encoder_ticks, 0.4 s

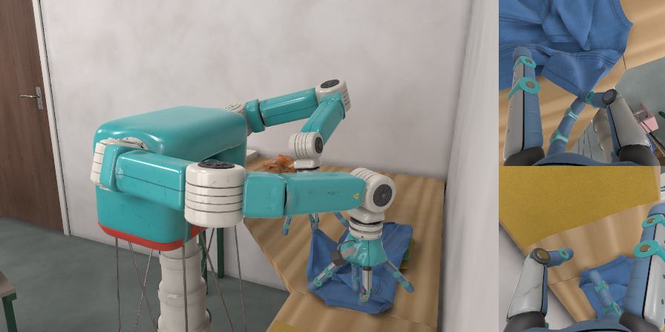R joints 89 42 -80 76 95 -85 -63, 552 -176 102, 0 -1 -100, -41 91 -1, 35, tips 0 -24 123, 95 0 110, 0 24 123, -96 0 108. L joints 106 38 -92 115 -91 67 35, 394 40 118, 18 -9 -98, 43 -89 16, 0, tips 0 7 121, 83 0 119, 0 -3 118, -75 0 122. Torso joints 372. Base. Camera 661 -901 564, -42 87 -28, 90 43 0
3064,2529,1138,2909,3131,1085,1332,35,0,-24,123,95,0,110,0,24,123,-96,0,108,3250,2486,1004,3355,1014,2805,2442,0,0,7,121,83,0,119,0,-3,118,-75,0,122,372,0,0,2048

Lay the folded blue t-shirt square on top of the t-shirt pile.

3064,2525,1139,2895,3131,1084,1321,35,0,-24,123,97,0,108,0,24,123,-98,0,108,3241,2442,1030,3173,1117,2861,2107,0,0,-14,105,85,0,118,0,22,96,-76,0,122,372,0,0,2048
